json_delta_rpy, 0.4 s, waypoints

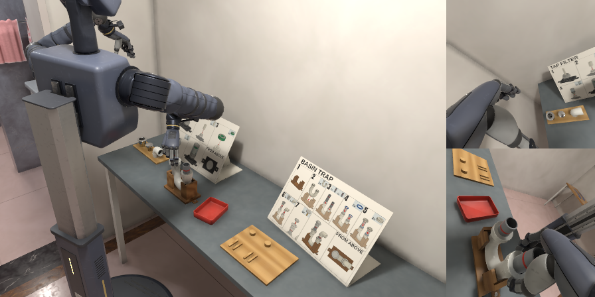R 393 -64 158, 0 0 -100, -89 -46 0, 49, tips 15 14 124, 24 77 126, 7 79 125, -10 40 66, -22 39 59. L 484 273 545, 0 0 -100, -100 0 0, 96, tips 15 12 123, 21 -106 124, 4 -106 125, -13 -107 122, -28 -104 102. Base. Camera -703 -885 1001, 77 41 -50, 48 -87 3

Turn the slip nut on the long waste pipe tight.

{"right": {"position": {"x": 0.0, "y": 0.0, "z": -1.4}, "rotation": {"roll": 0.3, "pitch": -0.3, "yaw": -39.5}, "grip": 0.33, "thumb": {"thumb_x": 3.1, "thumb_y": 26.6, "thumb_z": -5.0}, "index": {"index_x": -2.0, "index_y": -12.9, "index_z": -2.1}, "middle": {"middle_x": -1.2, "middle_y": -13.0, "middle_z": -3.1}, "ring": {"ring_x": 0.0, "ring_y": 0.0, "ring_z": -3.0}, "little": {"little_x": 1.0, "little_y": 0.0, "little_z": -3.0}}, "left": {"position": {"x": 0.2, "y": -0.2, "z": 0.0}}}
